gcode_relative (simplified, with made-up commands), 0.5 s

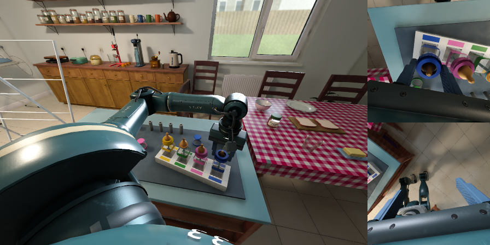R 393 -276 476, 0 0 -100, 0 -100 0, 110. L 409 186 158, 1 0 -100, -33 95 0, 50. Base. Head 46 36. Camera 90 63 535, 56 58 -59, 72 -69 0

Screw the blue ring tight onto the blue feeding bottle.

T2 G91 G1 X-0.3 Y0.3 Z-13.6 A0.0 B0.0 C0.0 S45.4
